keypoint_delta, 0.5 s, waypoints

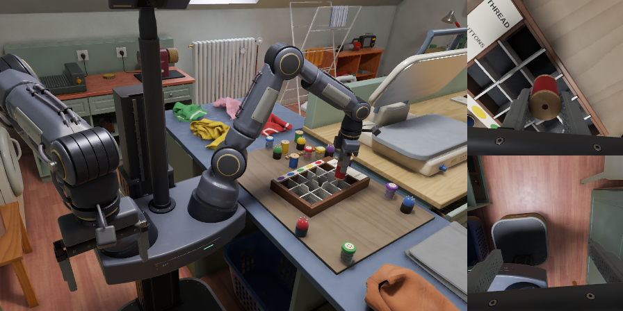R -195 461 402, 0 100 0, -84 0 -55, 110. L 418 610 1018, 0 100 0, -5 0 -100, 37. Base. Camera 1598, 2 50 87, 100 -4 0

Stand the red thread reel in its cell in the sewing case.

R500500500 L553508539510501507493500494 B500500500
